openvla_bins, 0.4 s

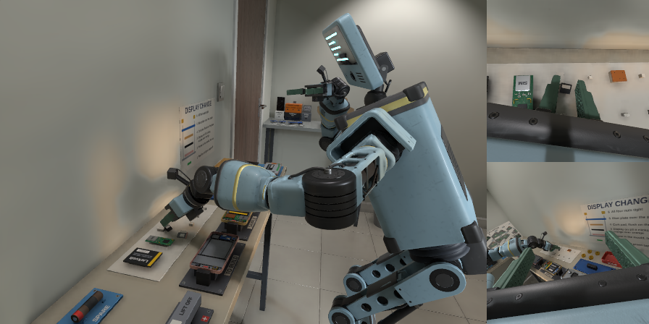R 217 -274 1189, -89 18 -43, -46 -17 87, 110. L -212 164 866, -64 57 52, 48 -23 85, 25. Base. Camera 459, 4 -95 -30

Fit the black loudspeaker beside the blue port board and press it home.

128 128 128 128 128 128 255 128 135 130 130 128 128 58 128 128 128
